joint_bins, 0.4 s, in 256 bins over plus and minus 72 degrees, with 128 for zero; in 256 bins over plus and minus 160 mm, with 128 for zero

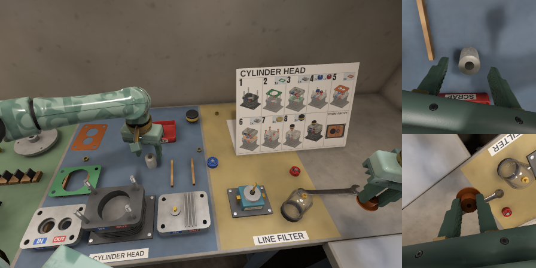R joints 120 50 -129 114 -105 78 -147, 422 -260 183, 0 0 -100, -4 100 0, 22. L joints 66 57 -79 100 101 -95 82, 444 318 65, -1 0 -100, -19 98 0, 60. Torso joints 388. Base. Head 19 47. Camera 125 26 584, 65 22 -73, 33 -95 0

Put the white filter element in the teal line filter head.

128 128 128 128 128 128 128 0 122 124 127 121 120 136 123 140 128 128 128 128 128 128
